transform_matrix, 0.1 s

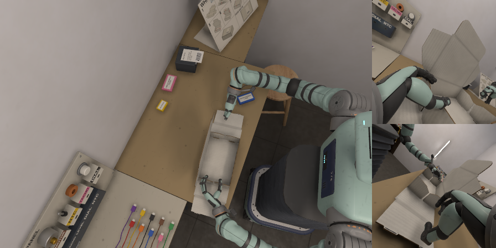R 476 -229 886, 4 24 -97, 20 95 24, 27, tips 13 12 91, 13 66 91, 5 37 62. L 482 95 885, -1 -99 -14, -99 2 -13, 48, tips 20 -12 105, 19 -71 105, 9 -74 105. Base. Camera 480 263 1977, 16 -34 -93, -97 -25 -8
right matrix: -0.979 0.199 0.040 0.476 0.203 0.950 0.238 -0.229 0.009 0.242 -0.970 0.886; gripper: 0.027; thumb: 0.013 0.012 0.091; index: 0.013 0.066 0.091; middle: 0.005 0.037 0.062
left matrix: -0.134 -0.991 -0.006 0.482 -0.138 0.025 -0.990 0.095 0.981 -0.132 -0.140 0.885; gripper: 0.048; thumb: 0.020 -0.012 0.105; index: 0.019 -0.071 0.105; middle: 0.009 -0.074 0.105
base: 0.000 0.000 0.000

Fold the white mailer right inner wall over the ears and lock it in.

right matrix: -0.979 0.199 0.038 0.477 0.203 0.950 0.236 -0.230 0.011 0.239 -0.971 0.885; gripper: 0.026; thumb: 0.014 0.012 0.090; index: 0.013 0.067 0.091
left matrix: -0.111 -0.994 -0.010 0.482 -0.137 0.025 -0.990 0.096 0.984 -0.108 -0.139 0.877; gripper: 0.054; thumb: 0.013 -0.007 0.105; index: 0.018 -0.072 0.105; middle: 0.003 -0.073 0.105
